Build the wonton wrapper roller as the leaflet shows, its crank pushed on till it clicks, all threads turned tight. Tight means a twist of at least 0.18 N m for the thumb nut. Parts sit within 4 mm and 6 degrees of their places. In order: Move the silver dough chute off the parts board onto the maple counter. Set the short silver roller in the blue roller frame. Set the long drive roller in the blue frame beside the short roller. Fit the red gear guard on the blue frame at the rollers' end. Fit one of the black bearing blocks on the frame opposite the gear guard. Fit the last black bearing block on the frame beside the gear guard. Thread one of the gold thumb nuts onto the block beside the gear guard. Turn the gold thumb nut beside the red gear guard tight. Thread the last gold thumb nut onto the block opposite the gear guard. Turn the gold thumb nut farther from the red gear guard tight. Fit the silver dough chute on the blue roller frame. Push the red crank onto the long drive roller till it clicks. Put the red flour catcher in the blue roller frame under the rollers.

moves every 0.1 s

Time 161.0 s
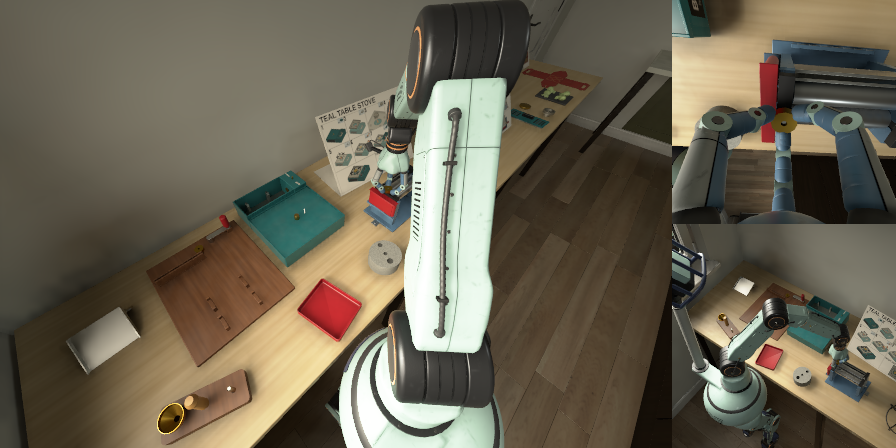C551 R541636399501600501598499519021t500481645i516508644m484508645e532524328

R501499501501554500500
R501498501501555500500
R501499501501556500500
R501499501501555499500
R501498500500555499500t500506498i490496496m510496496
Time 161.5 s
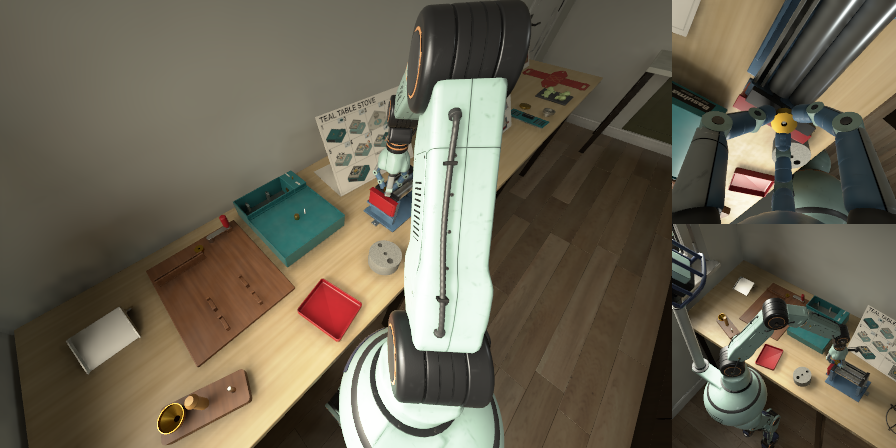C551 R541636400501600501567500426021t500481645i516509644m483508645e532524328

R501498500500555500500t500499500i500499500m501500500
R501499500501543500500t500498500i502501500m498501500
R500499500501521500500t500497500i503501500m498501500
Rm499500499
R500500500i501501500
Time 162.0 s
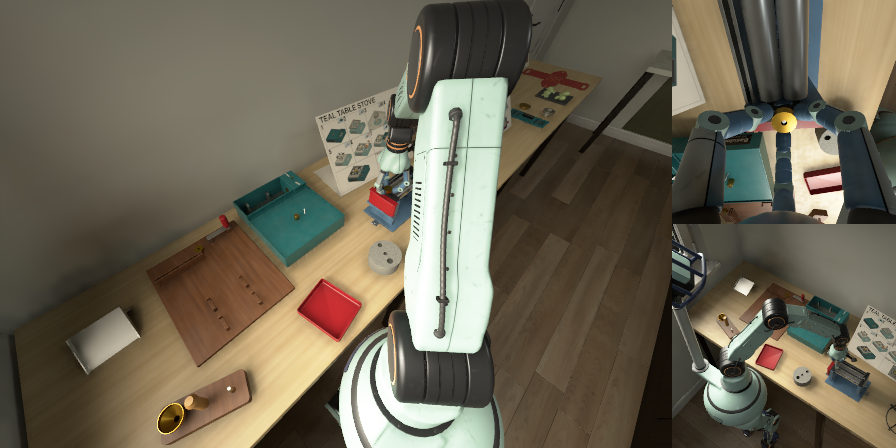C551 R541635400501600501514501401027t500478645i519510645m481510646e532524328

Rt500499500i501501500m498501500
R500500500499487500500t500498501i502502501m497502501
R500500500499466500500t500498501
R500500500500451500500t500497501i502502501m498502501
R500500500500446500500i502502501
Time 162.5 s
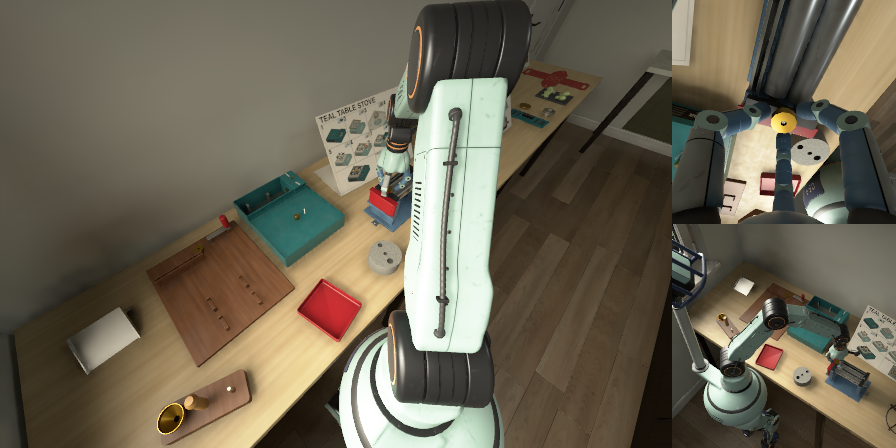C551 R541635400501600501562500422034t500475646i521512646m478512646e532524328

R500500500499445500500
R500500500499445500500m499501500
R500500500500445500500
R500500500500445500500
R500500500499445500500
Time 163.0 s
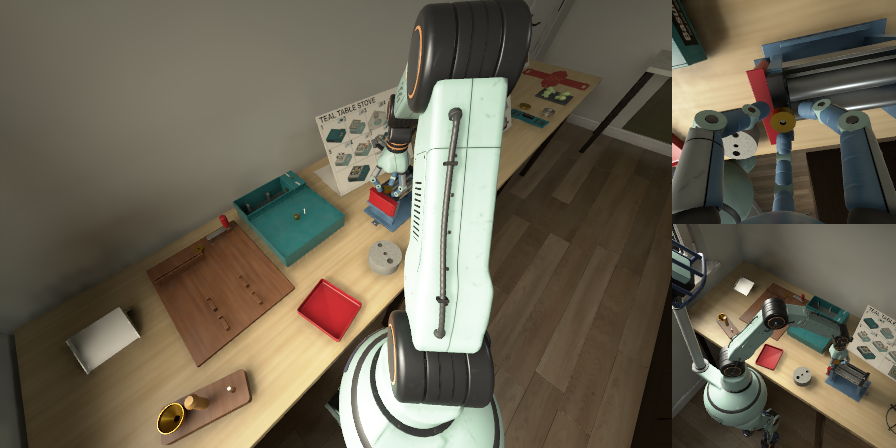C551 R541635400501600501599499513036t500474646i522513647m477513646e532523328

R500500500499445500500
R500500500499445500500
R500500500499446500500
R500500500499445500500
R500500500499444500500
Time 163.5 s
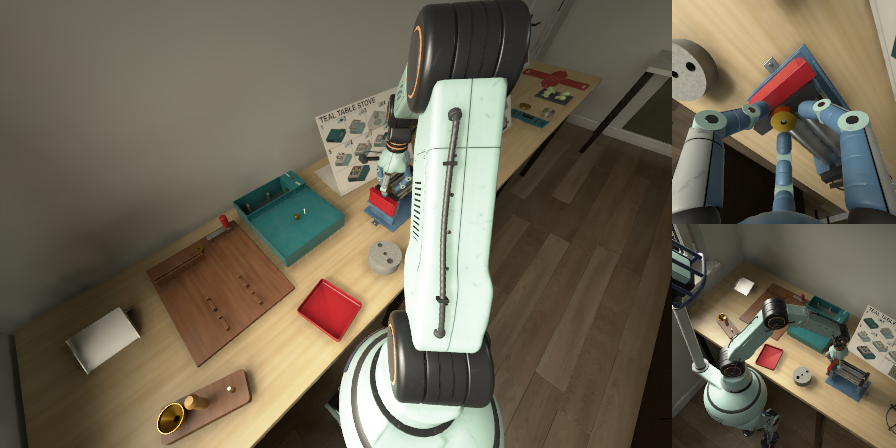C551 R541635400501600501540499592036t500474646i522513647m477513646e532524328

R500500500499445500500
R500500500499445500500
R500500500499446500500
R500500500499445500500
R500500500499445501500
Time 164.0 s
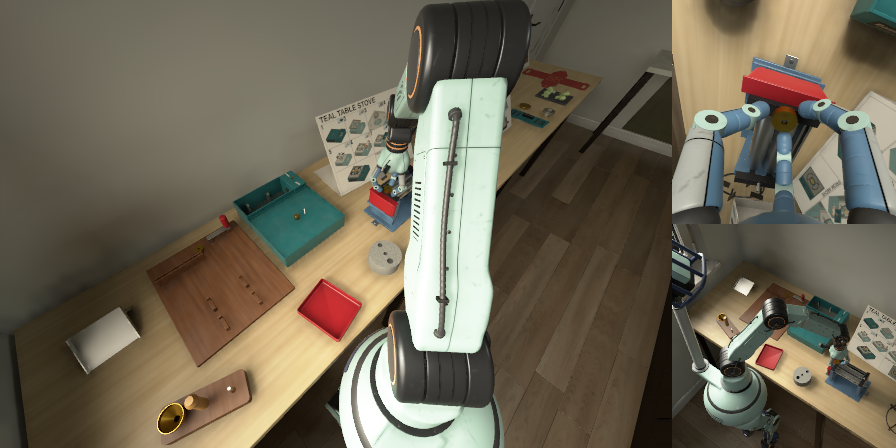C551 R541635400501600501442500581036t500474646i522513647m477513646e532524328

R500500500499445500500
R500500500499445500500
R500500500499445500500
R500500500500445500500
R500500500500445500500
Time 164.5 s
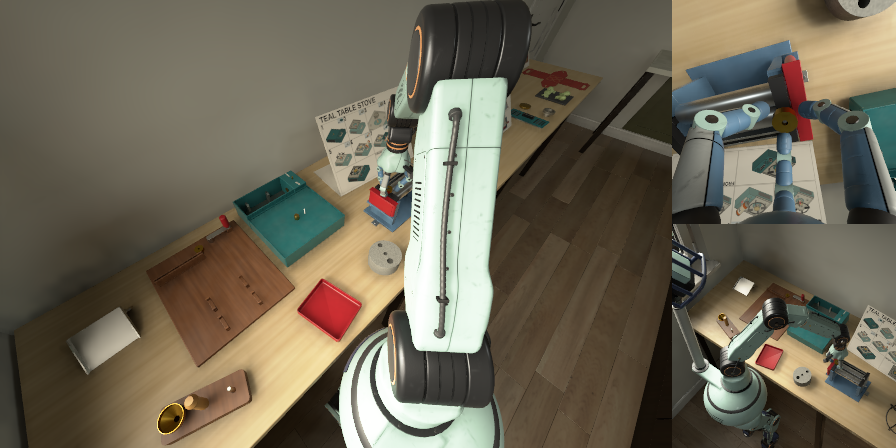C551 R541635400501600501400501492036t500474646i522513647m477513646e532524328

R500500500499445500500
R500500500499445500500
R500500500499445500500t500511500i491494500m510494500
R500500500499445500500t500506498i492495497m507496497
R500500500500457500500t500503500i496498500m503498500
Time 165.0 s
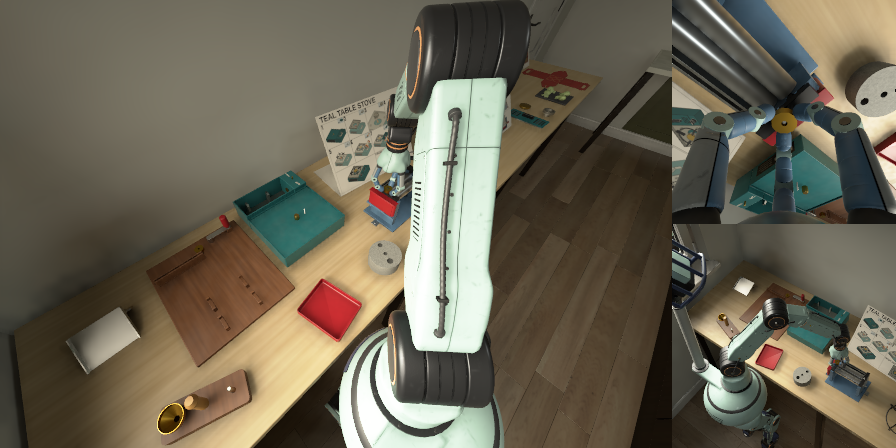C551 R541635400501600500453501412024t500480646i517510646m482510646e532524328

R500500500500479500500t500502499i498499499m502499499
Rt500512495i486491493m515493493
Rt500521490i474484483m527486484
R500500500500500500500t500521489i473484482m528485482
Rt500521489i473484481
R500499500500512500500t500521488i472484480
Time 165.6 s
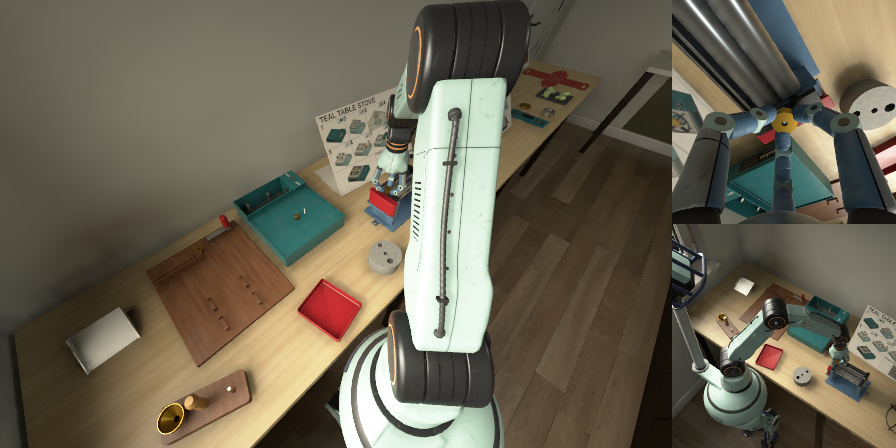C551 R541635400501600501463501407020t500483645i515509646m483508645e532524328

R500499500501534500500t500522488i472483480m528486481
R500499500501549500500i471483479m529486481
R500499500501554500500t500523487i470482477m530485479
R500499500501555500500
R500499500501556500500
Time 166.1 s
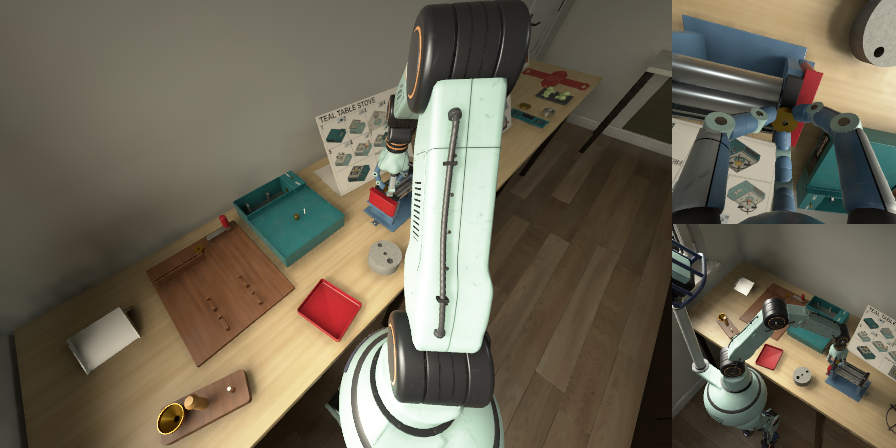C551 R541635400501600501410502457020t500483645i516509646m484508645e532524328

R500499500501555500500
R500499500501554500500
R500499500501555500500
R500499500501555500500
R500499501501555500500
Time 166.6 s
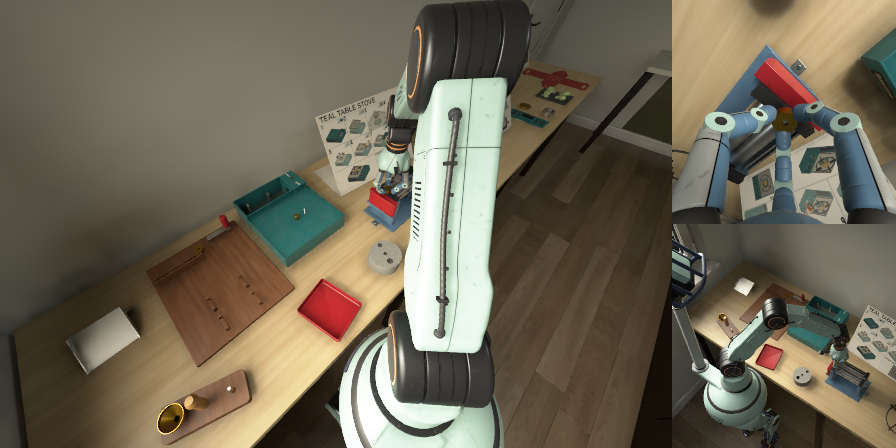C551 R541635399501600501423501564020t500483645i516509646m484508645e532524328

R500499501501555500500
R500499501501555500500
R500499501501554500500
R500499501501555500500
R500499501501555500500t500524486i469484477
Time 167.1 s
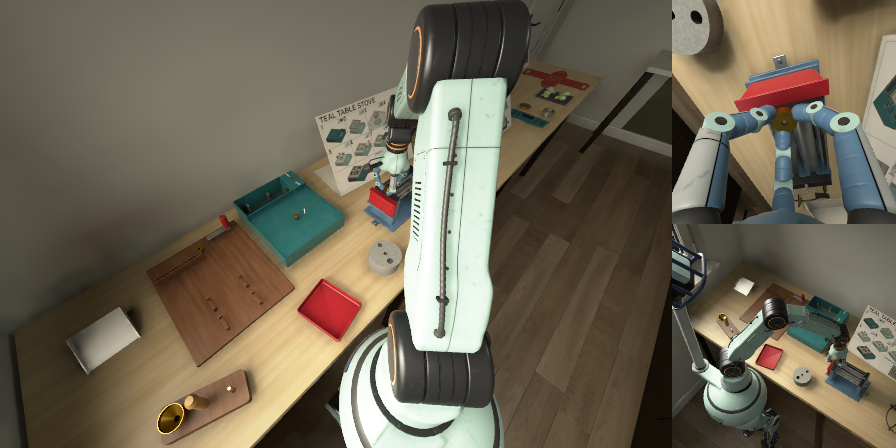C551 R541635399501600501514499599020t500482645i516509646m484508645e532524328

R500499501501555500500
R500499501501554500500
R501499501501555500500
R501499501501554499500
R501499501500555499500
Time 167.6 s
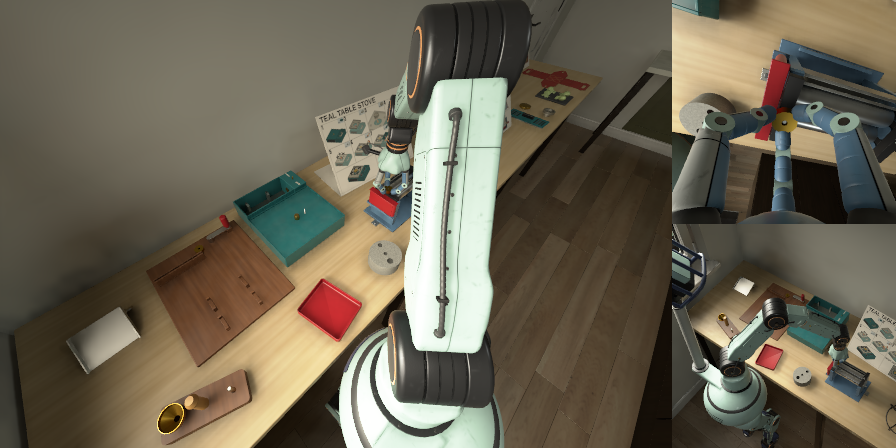C551 R541635399501600501592499539020t500483645i516509646m484508645e532524328

R501499501501555500500
R501499501501555500500
R501499501501556500500
R502499501500555499500i467487477
R501499500500555499500i467492478m526477479
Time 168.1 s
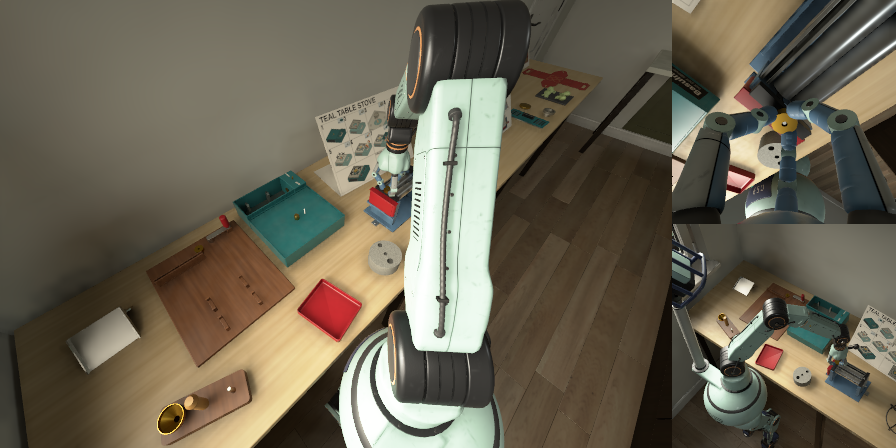C551 R541636400501600501581500441019t500483645i517501644m488515645e532524328

R501498499501555500500i466496480m523474479
R501498499501555500500t501522487i465499480m520470479
R502498499500543499500t501522487i464501479m518468479
R500500499500493500500t501522487i465504480m516465479
Rt501522487i469508483m516463478
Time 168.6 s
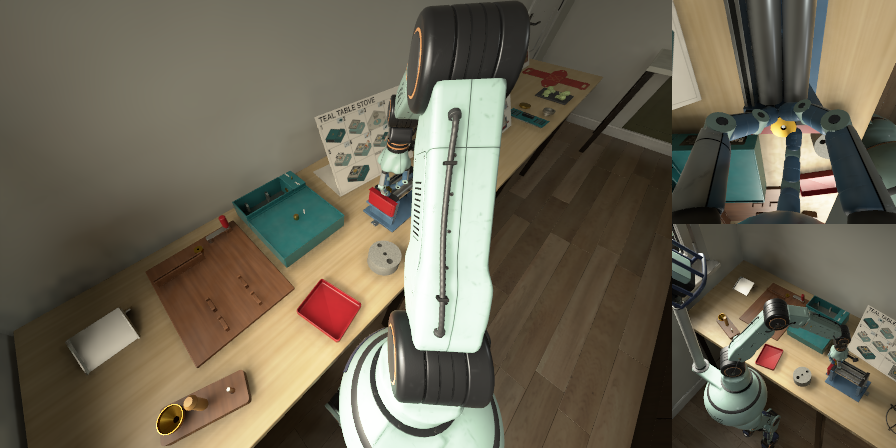C551 R541636400501600501530501405017t500485644i512497642m490518645e532524328

Rt501521488i470509484m517462478
Rt501521488i470509484m519462477
Rt501521487i470510484m519461476
R495499498500500500500t501521487i470511484m519460476
R493498496500502500500t501521487
R491497495500505500500t502521487m519460475
